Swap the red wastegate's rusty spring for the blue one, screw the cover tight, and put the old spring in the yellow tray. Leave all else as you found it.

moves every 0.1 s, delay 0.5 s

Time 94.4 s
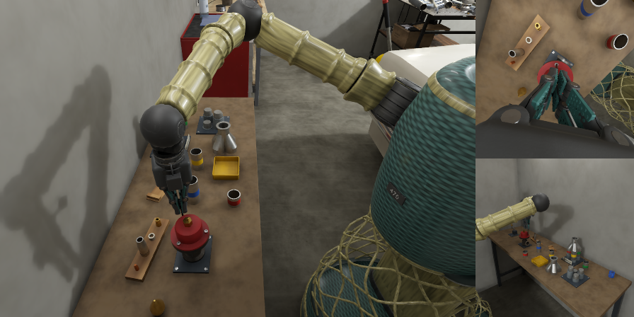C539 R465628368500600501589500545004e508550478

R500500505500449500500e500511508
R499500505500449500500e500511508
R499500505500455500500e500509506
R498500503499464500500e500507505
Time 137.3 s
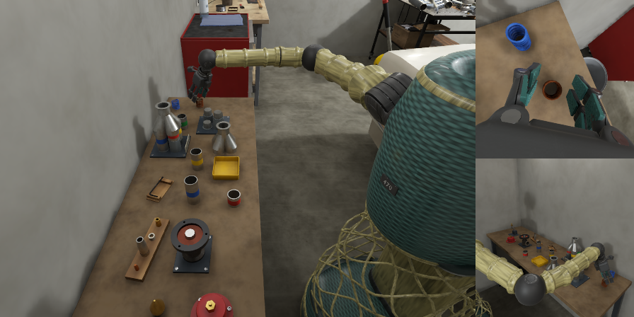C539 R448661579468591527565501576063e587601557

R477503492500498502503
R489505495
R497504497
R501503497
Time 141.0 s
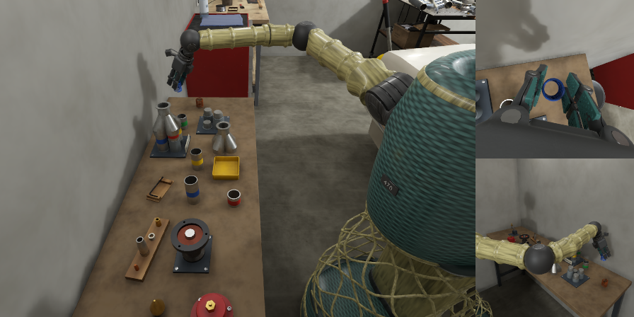C539 R432634553456587522545500589038e578583554

R529501450500492499500
R530502450499491499500
R530501449499491499500
R529501450499491499500
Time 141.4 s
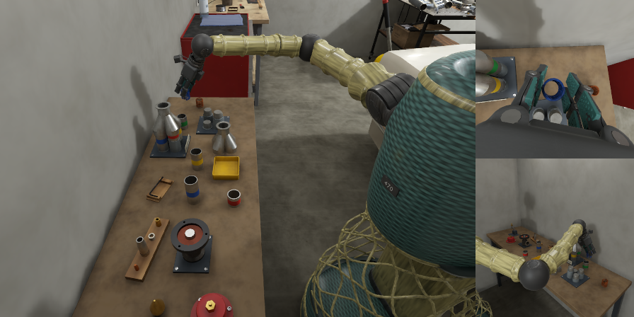C539 R445633531454587517535500594038e584596556

R528502451499491499500
R527502451499491499500
R526502451499491499500
R522502450499491499500
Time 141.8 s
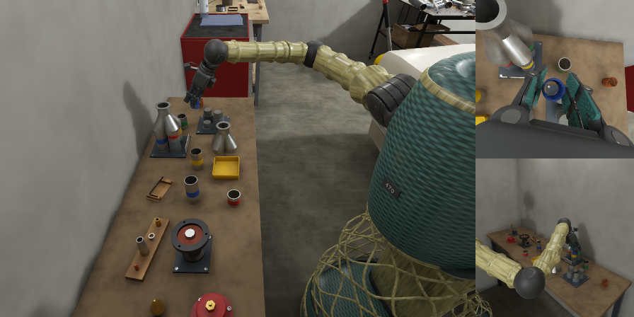C539 R458632509453587512523500597038e588602557

R518502449499491499500
R512503447499490499500
R507503447499490499500
R503501443499491499500
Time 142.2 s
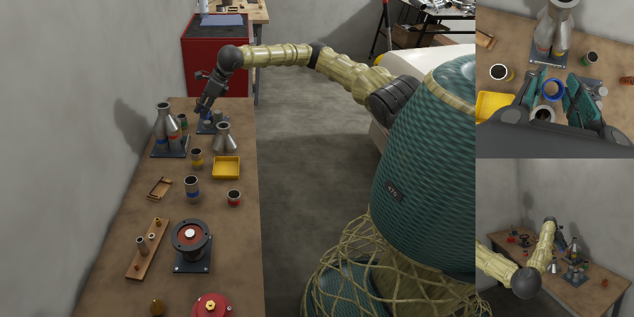C539 R470631486452587506510499599038e589603557

R500498440499491499500
R498498438499491499500
R497499438499491500500
R497499440499491500500
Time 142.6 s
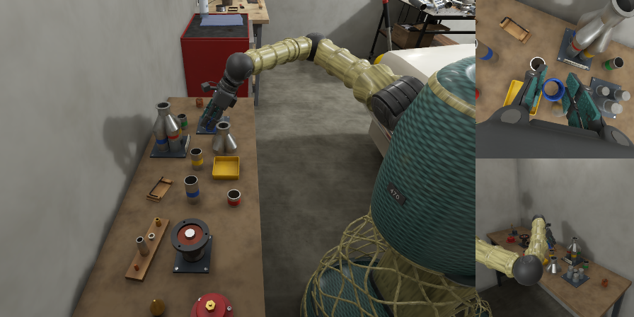C539 R475632464452588499497499600038e581589555

R497499442499491499500
R496500443499492499500e460462459
R495500442499492500500e461469457
R496499440499492500500e463471455
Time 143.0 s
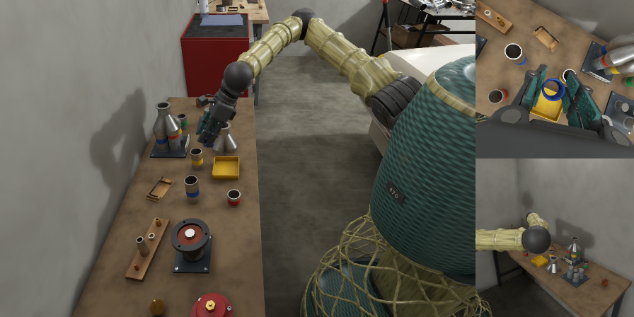C539 R474630438452588493484499599038e563563544

R497499440499492500500e464475453
R496499440499493500500e465479451
R496499441499494500500e468483451
R496500441499494499500e470486450
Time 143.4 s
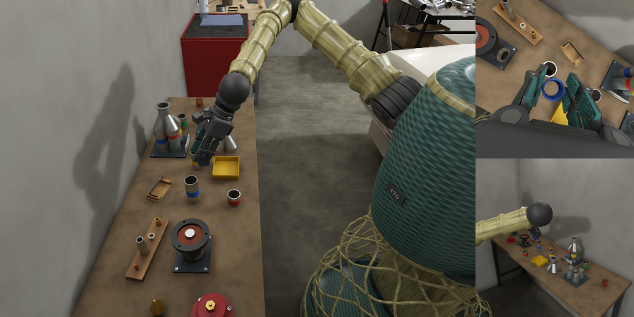C539 R472630417454588488474499597038e550549531

R497502441499494499500e471489449
R496506443499495500500e472493449
R496512448499495500500e475497451
R498519466e483497463
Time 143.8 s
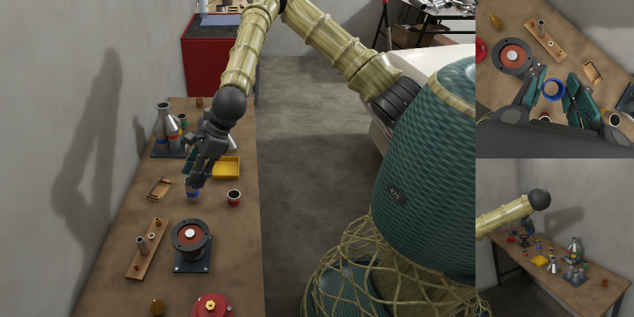C539 R470629388455588483463500593038e531536505

R500521486
R501515497
R500508499500499500500
R500503498
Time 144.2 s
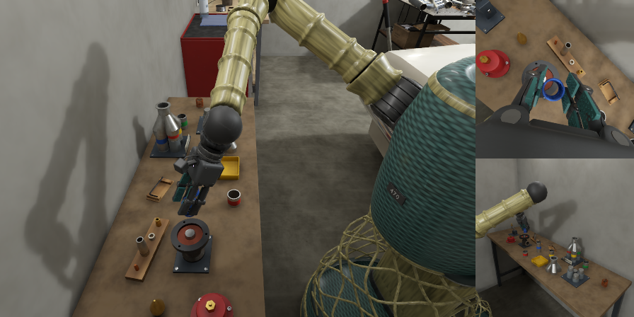C539 R468630367457588480457500590038e521532488

hold
hold
hold
hold
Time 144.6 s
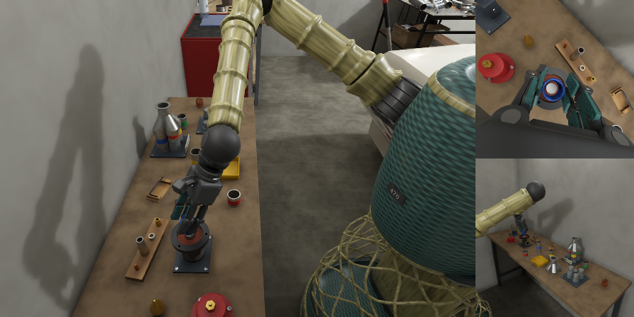C539 R468637361458588478455500589038e516532477

hold
R500499501
R499498502
R499497502
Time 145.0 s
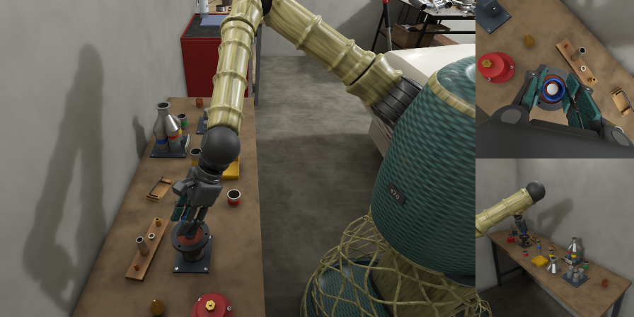C539 R468638360458588478454500589038e516532477

R500498501
hold
hold
R501506500
R501511500
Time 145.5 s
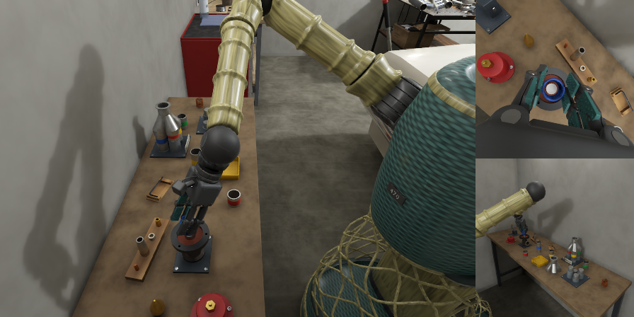C539 R467637361458588478454500589038e516532478

R501513500
R501511500
R501509500
R500506500
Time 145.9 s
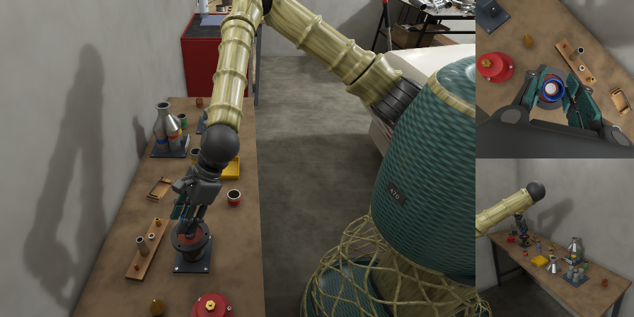C539 R467638361458588478455500589038e516532478

R500504499e498505501
R500502499
hold
hold
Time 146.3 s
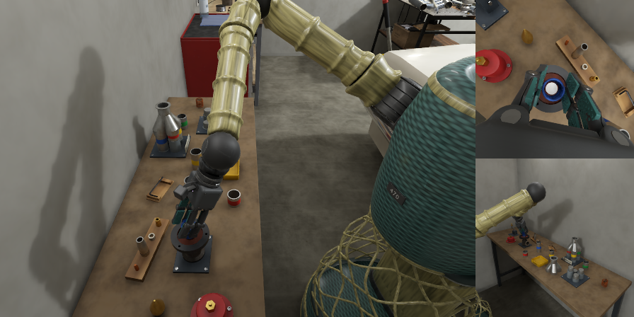C539 R468643361458588478454500589038e514534476

R500501500500500500515
R500498500500500500522
R500492500
R501483499
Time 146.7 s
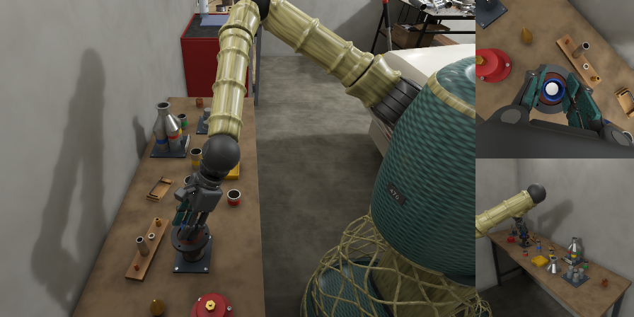C539 R468644361458588478454500589038e514535477

R501475499e508489505
R502470497501499500509e509488504
R507473483501497500500e505486491
R515480467501496499517e499486476
R520492456501495498500e492490464
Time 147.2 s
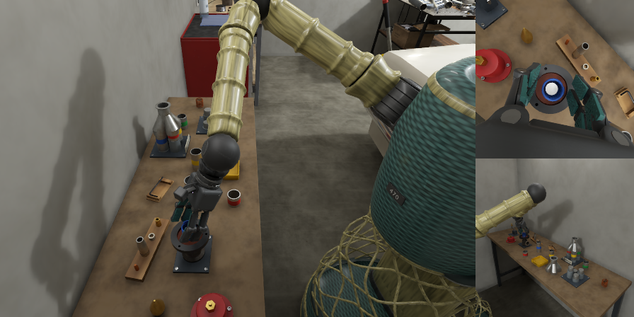C539 R467641361458588478455500589060e515533477

R522503454501494498520e489495459
R522512455501493498500e487500457
R521516456501493499500e486505457
R520521457500493499500e486508458
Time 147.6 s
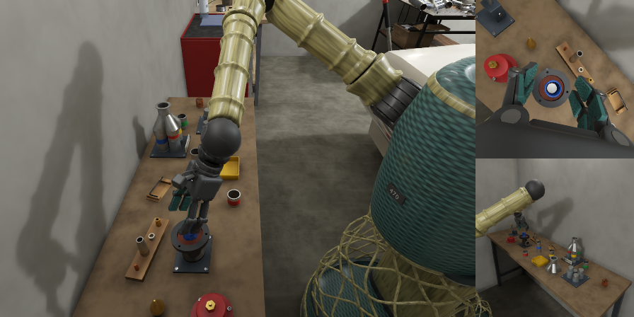C539 R470630357458588477452500588072e517528473

R519528461500494498500e486512459
R514536472500495498500e486518467
R508541484500495499500e486523476
R504536493e488521486
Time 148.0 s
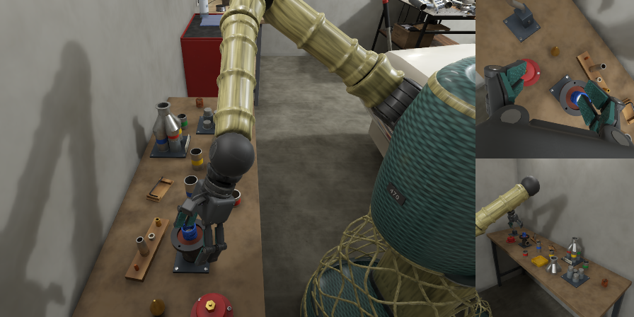C539 R479632337463590476444499583100e512527455

R501526498500498500500e491517493
R501515500e495509497
R500507501
R500502501
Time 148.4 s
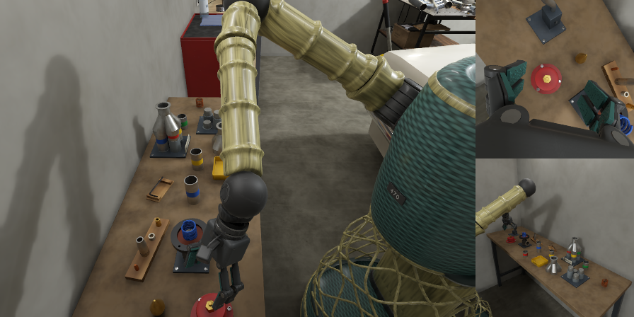C539 R486645322467591474437500578100e506534439

R500501500
hold
hold
hold
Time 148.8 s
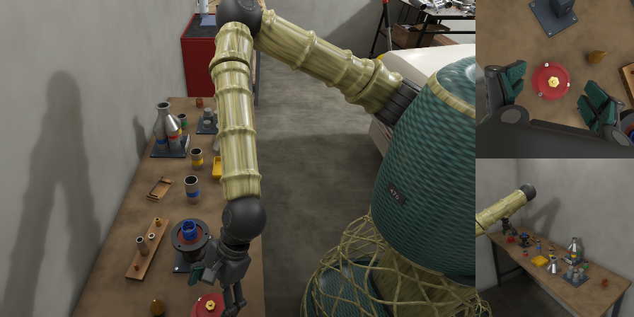C539 R486655321468591473435500576100e503538437

R501510500500501500489
R501521500500501499486
R500524500e493515495
R500518500e494514497
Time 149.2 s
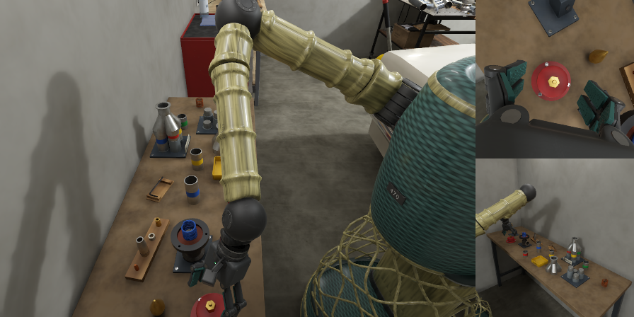C539 R486656321468591473435500576100e503539437

R501510500
hold
hold
R500500500500500500464
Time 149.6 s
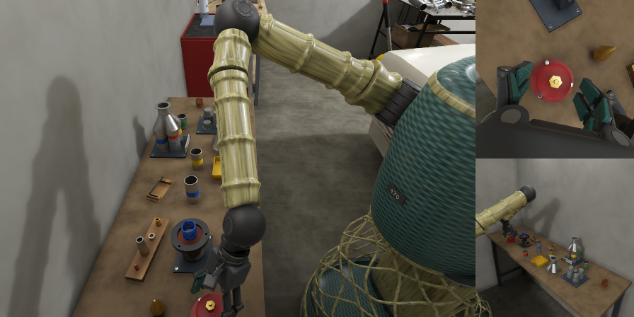C539 R486663321469591473436500577086e501543435

hold
hold
hold
hold
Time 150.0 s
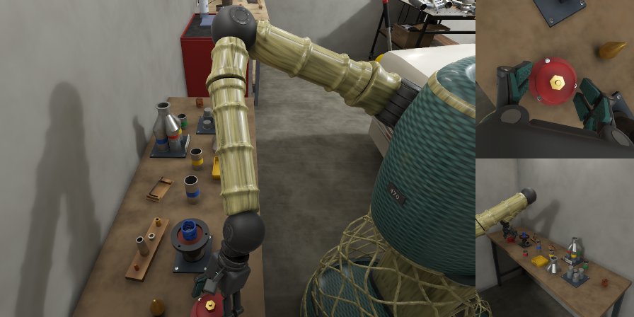C539 R486666321469591473436500577086e500545434

hold
R500498500
R500496500
R500492500
R500487500
R500475500e507485506
R500463500500501501500e510479510
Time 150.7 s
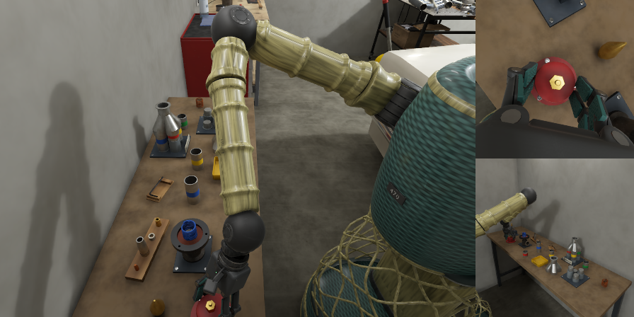C539 R486666321469591473436500577071e500544434

R500452502500502501500e514474514
R499447505500502500500e516472518
R494447515500503500500e517474527
R489454527500503500500e517479537
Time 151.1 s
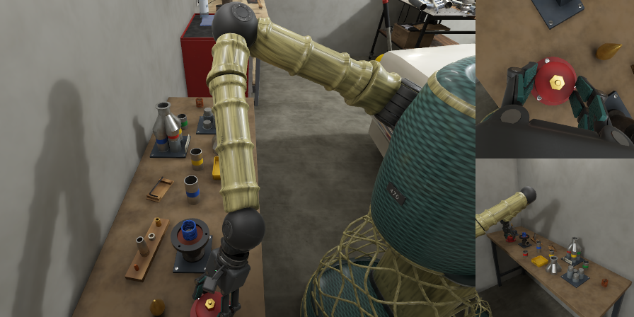C539 R486661321469591473436500577071e502540436

R485466539500503500500e515488545
R481478547500503500500e513496549
R479489552500503500500e513502551
R480497552501503500500e512507549
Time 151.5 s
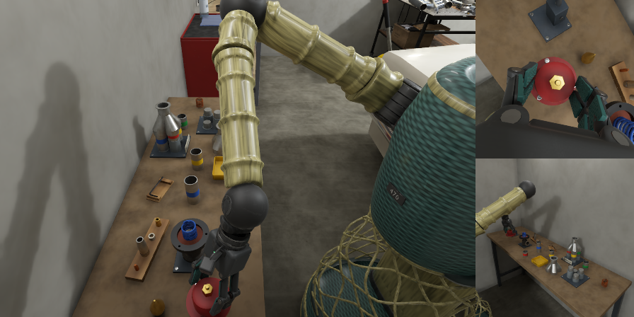C539 R486640323467591474438500578071e509529444

R481504549501503500500e510511543
R483510543500503500500e508511536
R489515528500502500500e503510522
R495518514e498509508
